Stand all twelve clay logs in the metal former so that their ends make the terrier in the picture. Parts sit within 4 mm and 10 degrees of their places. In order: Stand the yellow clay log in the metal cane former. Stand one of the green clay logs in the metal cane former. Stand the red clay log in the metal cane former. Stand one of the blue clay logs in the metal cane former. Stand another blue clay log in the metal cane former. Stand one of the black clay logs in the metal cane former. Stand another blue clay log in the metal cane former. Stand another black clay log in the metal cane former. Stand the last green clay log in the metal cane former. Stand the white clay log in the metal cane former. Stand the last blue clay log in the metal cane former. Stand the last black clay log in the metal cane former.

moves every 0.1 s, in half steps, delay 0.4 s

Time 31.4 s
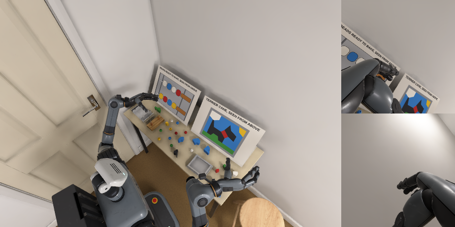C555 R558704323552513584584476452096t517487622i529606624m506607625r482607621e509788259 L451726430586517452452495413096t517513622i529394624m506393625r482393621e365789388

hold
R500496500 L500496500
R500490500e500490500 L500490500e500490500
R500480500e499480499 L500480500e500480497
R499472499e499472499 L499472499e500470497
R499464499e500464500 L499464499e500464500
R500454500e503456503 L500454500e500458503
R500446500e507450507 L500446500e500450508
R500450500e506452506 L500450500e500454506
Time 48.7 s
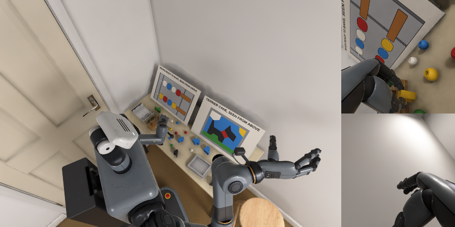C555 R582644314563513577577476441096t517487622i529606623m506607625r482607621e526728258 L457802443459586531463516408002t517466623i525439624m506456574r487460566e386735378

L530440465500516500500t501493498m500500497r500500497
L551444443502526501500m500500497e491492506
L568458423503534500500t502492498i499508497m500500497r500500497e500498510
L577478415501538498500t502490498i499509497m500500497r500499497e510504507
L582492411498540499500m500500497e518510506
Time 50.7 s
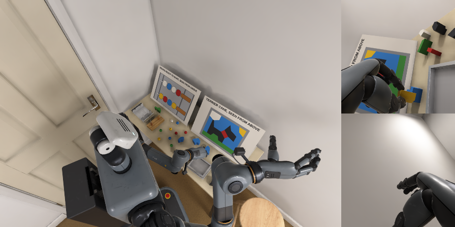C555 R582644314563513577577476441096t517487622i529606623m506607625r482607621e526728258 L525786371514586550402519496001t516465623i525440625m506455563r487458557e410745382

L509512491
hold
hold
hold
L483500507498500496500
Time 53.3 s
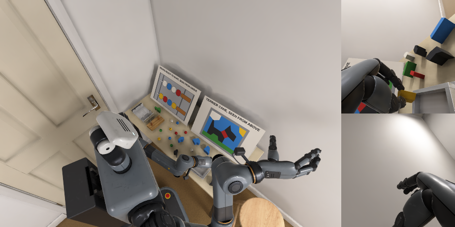C555 R582644314563513577577476441096t517487622i529606623m506607625r482607621e526727258 L533794360526586544404521517001t516465623i525440625m506455563r486457557e417746383

L500510500e502500501
L502510501500500497500
L502510501500500490500
L503510500501500488500
L500508500500500493500
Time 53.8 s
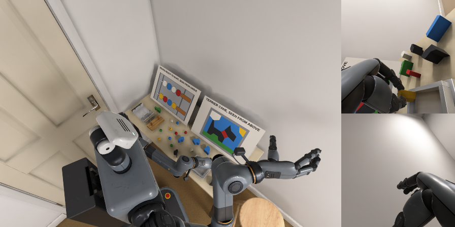C555 R582644314563513577577476441096t517487622i529606623m506607625r482607621e526727258 L533797360526586544404521517001t518465623i525440624m506455563r486457557e418746384

L501504498
L500504500
hold
L500502500
L500500500
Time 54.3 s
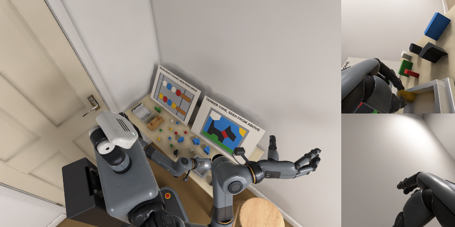C555 R582644314563513577577476441096t517487622i529606623m506607625r482607621e526727258 L533799360532584544405527517001t517465623i525440624m506455563r486457557e417746383

hold
hold
hold
hold
hold
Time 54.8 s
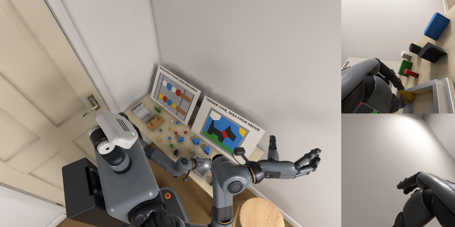C555 R582644314563513577577476441096t517487622i529606623m506607625r482607621e526727258 L533800360532584544405527517001t517465623i525440624m506455563r486457557e417746383

Lt502495498i500506498
Lt500499500i500501500
Lt500501500i500499500
Lt500501500i500498500
Lt500502500i500498500
Lt500503500i500497500
Lt501507500i501495500m500501504r500501503
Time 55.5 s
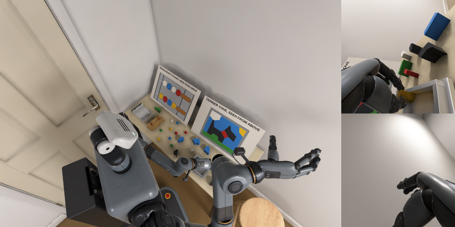C555 R582644314563513577577476441096t517487622i529606623m506607625r482607621e526727258 L533800360532584544405527517002t516466623i525439625m506455563r486457557e417746383

Li500496500m500501507r500502506
Li500498500m500502507r500503507
Lt500502500m500500507r500502506
Lr500501504
Lm500499503
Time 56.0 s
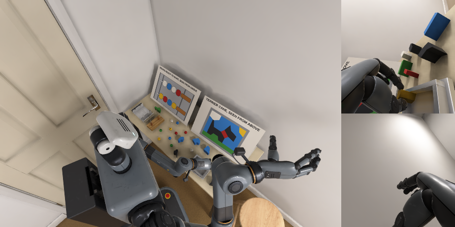C555 R582644314563513577577476441096t517487622i529606623m506607625r482607621e526727258 L533800360532584544405527517009t517471623i525435625m506456565r487458558e417746383

L500494500m500500502r500500502
L500484500
L500474500
L503460500500498500500
L510460500496492502500
